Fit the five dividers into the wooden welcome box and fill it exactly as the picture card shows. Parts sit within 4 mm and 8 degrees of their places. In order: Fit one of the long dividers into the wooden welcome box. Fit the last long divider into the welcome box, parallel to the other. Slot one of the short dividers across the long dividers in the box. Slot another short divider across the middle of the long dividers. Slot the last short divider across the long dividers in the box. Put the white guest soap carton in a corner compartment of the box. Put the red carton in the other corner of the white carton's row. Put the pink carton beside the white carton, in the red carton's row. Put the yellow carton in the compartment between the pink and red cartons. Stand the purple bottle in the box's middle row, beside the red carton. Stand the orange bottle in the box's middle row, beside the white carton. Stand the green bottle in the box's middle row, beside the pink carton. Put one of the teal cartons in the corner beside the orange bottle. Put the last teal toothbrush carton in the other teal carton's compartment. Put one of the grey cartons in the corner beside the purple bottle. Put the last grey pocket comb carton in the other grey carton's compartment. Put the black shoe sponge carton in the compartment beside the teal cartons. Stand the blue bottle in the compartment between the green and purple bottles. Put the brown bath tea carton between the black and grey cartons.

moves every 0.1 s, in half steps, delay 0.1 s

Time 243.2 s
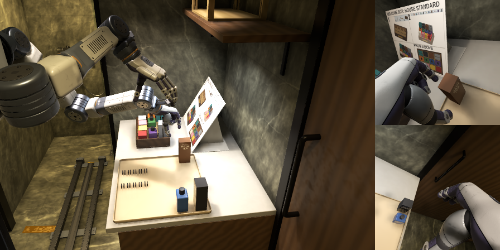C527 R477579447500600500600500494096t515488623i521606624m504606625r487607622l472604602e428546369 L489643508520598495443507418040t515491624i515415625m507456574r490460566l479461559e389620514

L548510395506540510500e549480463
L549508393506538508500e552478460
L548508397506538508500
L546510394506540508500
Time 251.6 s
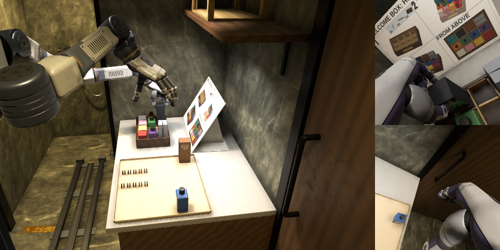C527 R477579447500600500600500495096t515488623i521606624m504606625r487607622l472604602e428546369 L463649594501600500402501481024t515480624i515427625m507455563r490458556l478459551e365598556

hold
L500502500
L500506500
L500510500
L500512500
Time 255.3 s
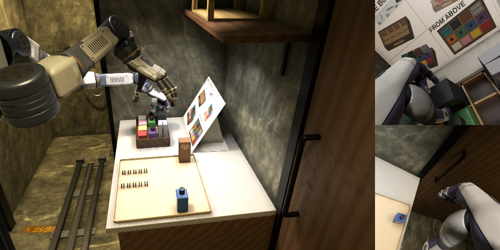C527 R477579447500600500600500495096t515488623i521606624m504606625r487607622l472604602e428546369 L463656594501600500402501481033t515486624i515420626m507457574r490460563l478461557e366600554

L511430449r500500502l501500502
L519452420502500501500r500500502
L523478396503500503500
L526498385503500503500l500500501
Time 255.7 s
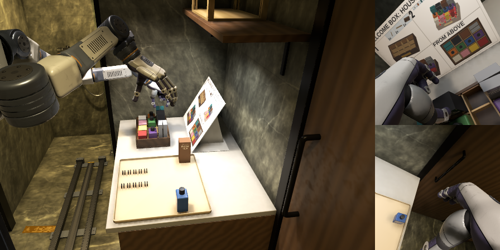C527 R476579447500600500600500495096t515488623i521606624m504606625r487607622l472604602e428546369 L466645582501600501402501481032t515486624i515421626m507457574r490460566l479461559e363600555

L528508385503500503500
L528510383504500501500
L528508383504500501500
L526508383504502501500
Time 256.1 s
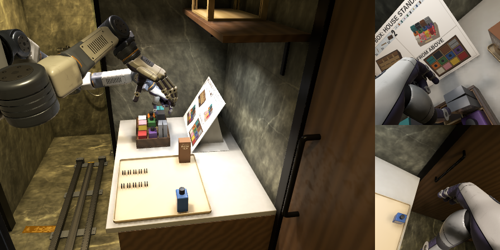C527 R477579447500600500600500494096t515488623i521606624m504606625r487607622l472604602e428546369 L471646559499600504402500481032t515486624i515421626m507457574r490460566l479461559e366606549

L526508385505502503500
L526508383
L528508383504500501500
L528508383504500501500
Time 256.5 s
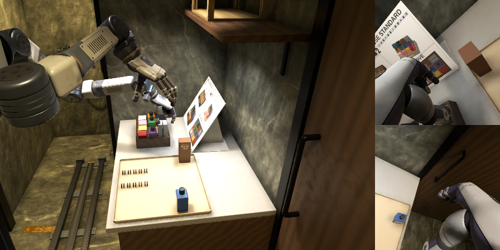C527 R477579447500600500600500494096t515488623i521606624m504606625r487607622l472604602e428546369 L476647536498600507402499481032t515486624i515421626m507457574r490460566l479461559e373612539

L528510383505500503500
L526508385
L526508385504500501500
L526508385506500502500
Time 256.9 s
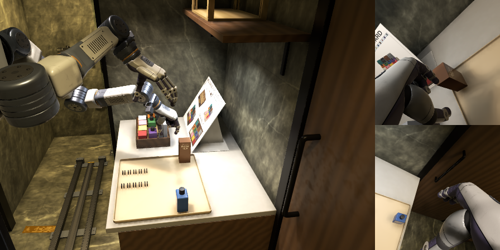C527 R477579447500600500600500494096t515488623i521606624m504606625r487607622l472604602e428546369 L482649513496599510402498481032t515486624i515421626m507457574r490460566l479461559e383617526

L526510383
L526510383504500501500
L526510385506500502500
L528508383506500502500
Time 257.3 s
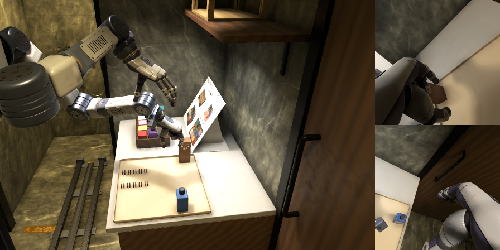C527 R477579447500600500600500494096t515488623i521606624m504606625r487607622l472604602e428546369 L487651490496599513402498481032t515486624i515421626m507457574r490460566l479461559e392619511

L528508383503500503500e548488419
L526508383503500503500e553476431
L526508385504500501500e553470433
L524512391504500501500
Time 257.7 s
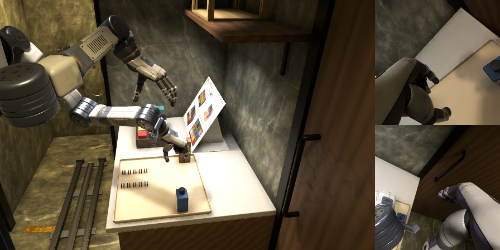C527 R477579447500600500600500494096t515488623i521606624m504606625r487607622l472604602e428546369 L492652467494598517402497481032t515486624i515421626m507457574r490460566l479461559e402615496

L523518394504500501500
L520528408504500501500
L515538434
L509546467e510488470
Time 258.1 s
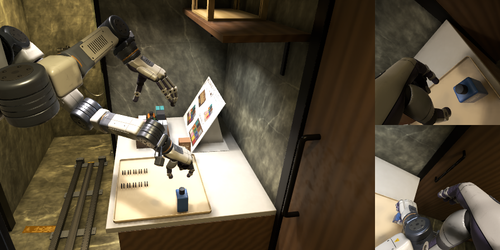C527 R477579447500600500600500494096t515488623i521606624m504606625r487607622l472604602e428546369 L497657447492598520402496480032t515486624i515421626m507457574r490460566l479461559e408610480

L503540490e506494493
hold
hold
L500500500
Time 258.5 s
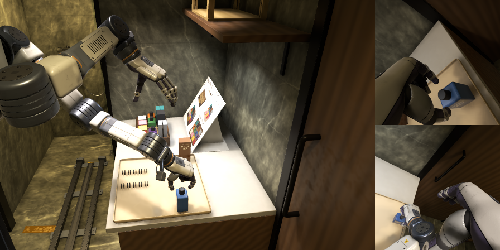C527 R477579447500600500600500495096t515488623i521606624m504606625r487607622l472604602e428546369 L498663445493598520402497480032t515486624i515421626m507457574r490460566l479461559e409609479

hold
L500502500
L504512501
L508524502500498500500e510490494
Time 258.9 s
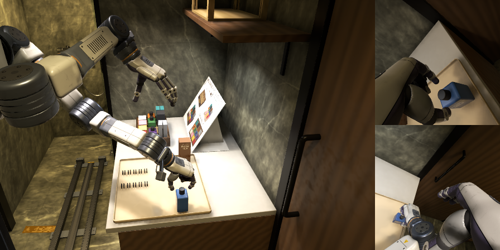C527 R477579447500600500600500494096t515488623i521606624m504606625r487607622l472604602e428546369 L498663445493598519402497480032t515486624i515421626m507457574r490460566l479461559e409609479

L506530500e511488497
L504528499e509490498
L500528500e506494500
L500524500e504496499
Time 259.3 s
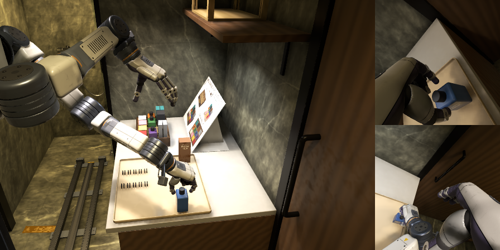C527 R477579447500600500600500494096t515488623i521606624m504606625r487607622l472604602e428546369 L499669445492598520402497480032t515486624i515421626m507457574r490460566l479461559e411607478

L499514502
L500506500
hold
hold
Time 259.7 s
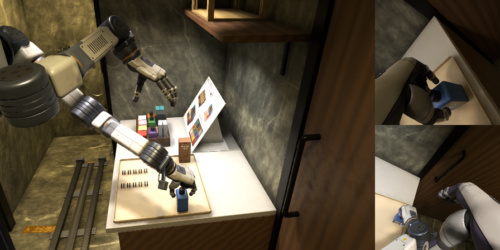C527 R477579447500600500600500494096t515488623i521606624m504606625r487607622l472604602e428546369 L499672445493598519402497480032t515486624i515421626m507457574r490460566l479461559e411607478

hold
Lt500495500i500505500
hold
Lt500495500i500506500
Lt500496500i500506500
Lt500501500i500506500
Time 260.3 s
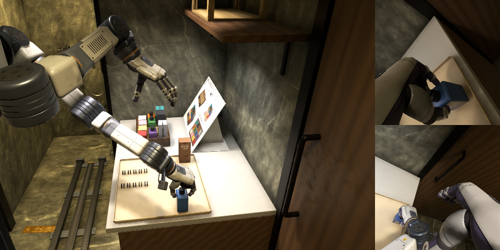C527 R477579447500600500600500495096t515488623i521606624m504606625r487607622l472604602e428546369 L499672445493598519402497480026t515482625i515426626m507457574r490460566l479461559e411607478

Lt501496499i501505499
Lt501487497i502512497m500500498r500500498l500499498
Lt502478495i503518495m500500497r500500497l501500497
L498488506t502477495i503520495m500500497l501500497
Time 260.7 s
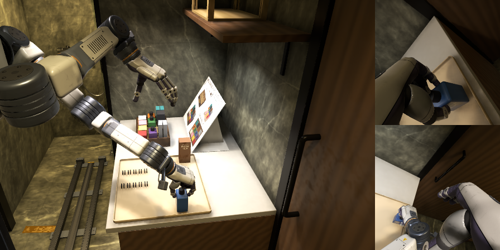C527 R477579447500600500600500495096t515488623i521606624m504606625r487607622l472604602e428546369 L499672445493598519402497480023t515481624i515429625m507457573r490460565l479461558e411607478

L495468513i502521494m500500497r500500497l501499497
L489454534m500500497r500500497l501500498
L479454563m500500497l500500498
L470458589t501478495m500500497r500500497l500500498
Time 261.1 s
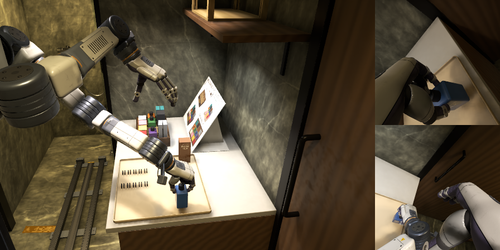C527 R477579447500600500600500494096t515488623i521606624m504606625r487607622l472604602e428546369 L497665449493598519402497480023t515480624i514429625m507456569r490460561l479460555e409610487

L465462601
L463464608i504521494m500500497r500499497l500499498e464512604
L461466610e462506606
L463464610
